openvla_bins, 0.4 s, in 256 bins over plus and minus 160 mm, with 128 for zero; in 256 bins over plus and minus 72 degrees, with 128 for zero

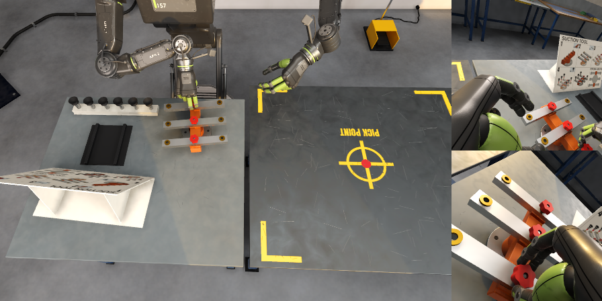R -129 -199 1070, 2 46 89, 6 88 -46, 24, tips 15 28 124, 24 67 126, 5 68 125, -10 42 56, -22 41 51. L 129 -236 869, -79 12 60, 21 -87 44, 44, tips 15 -17 124, 24 -76 125, 7 -76 125, -10 -40 66, -21 -39 60. Base. Camera 965, -3 -45 -89

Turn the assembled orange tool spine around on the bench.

100 130 128 128 116 104 25 128 128 128 128 128 128 128 128 128 128 128 128 128 128 128 128 128 128 128 128 128 117 128 128 128 128 128 128 128 128 128 128 128 128 128 128 128 128 128 128
